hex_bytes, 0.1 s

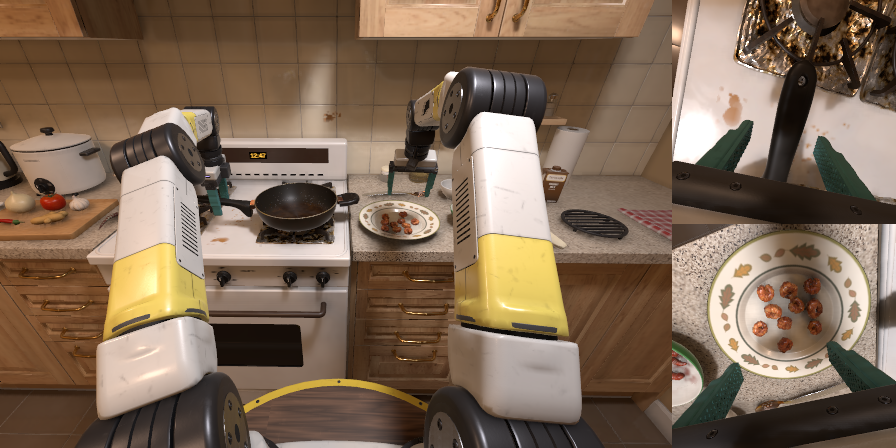R 226 387 859, 4 93 36, -99 0 11, 102. L -360 423 846, -5 99 15, -4 -16 99, 75. Camera 516, 0 51 86, 100 0 0

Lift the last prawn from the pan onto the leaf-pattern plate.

83880177C8008008000407FE7E7737800800800419
